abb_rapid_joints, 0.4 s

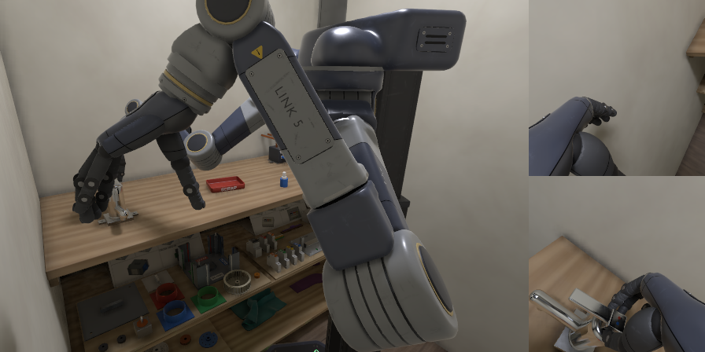R joints -10 60 54 64 -12 -89 -65, 637 -275 145, 0 0 -100, 87 49 0, 24, tips 15 27 125, 24 66 126, 6 66 126, -10 40 66, -21 39 59. L joints -101 -67 141 125 74 -112 23, 361 337 326, 0 0 -100, -100 0 0, 96, tips 15 12 123, 21 -106 124, 4 -106 125, -13 -107 122, -28 -104 102. Torso joints 656. Base. Camera 263 684 480, -12 -94 -33, -99 12 1
T_ROB_R: MoveAbsJ [-9.7,60.3,54.4,64.3,-12.4,-88.7,-64.9], vmax, fine, tool0;
T_ROB_R: g_MoveTo 23.6;
T_ROB_R: Set_thumb [15.2,27.4,125.0];
T_ROB_R: Set_index [24.0,66.0,126.1];
T_ROB_R: Set_middle [6.0,66.1,126.0];
T_ROB_R: Set_ring [-10.0,40.3,66.1];
T_ROB_R: Set_little [-21.0,38.7,59.3];
T_ROB_L: MoveAbsJ [-100.8,-66.5,141.1,124.8,74.2,-112.0,23.0], vmax, fine, tool0;
T_ROB_L: g_MoveTo 96.0;
T_ROB_L: Set_thumb [15.0,12.0,123.1];
T_ROB_L: Set_index [21.1,-105.7,124.2];
T_ROB_L: Set_middle [4.0,-106.2,125.3];
T_ROB_L: Set_ring [-12.5,-106.9,121.5];
T_ROB_L: Set_little [-28.2,-104.4,102.2];
Set_torso [655.6];
Set_base [0.0,0.0,0.0];

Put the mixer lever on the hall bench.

T_ROB_R: MoveAbsJ [-9.6,60.5,54.4,64.2,-12.4,-88.8,-64.9], vmax, fine, tool0;
T_ROB_R: g_MoveTo 5.5;
T_ROB_R: Set_thumb [17.1,50.0,116.8];
T_ROB_R: Set_index [22.0,50.6,121.0];
T_ROB_R: Set_middle [6.0,54.0,120.8];
T_ROB_R: Set_ring [-10.0,40.3,60.9];
T_ROB_R: Set_little [-20.1,39.8,54.5];
T_ROB_L: MoveAbsJ [-100.8,-66.5,141.1,124.9,74.3,-112.0,23.1], vmax, fine, tool0;
Set_base [-0.1,0.0,0.0];
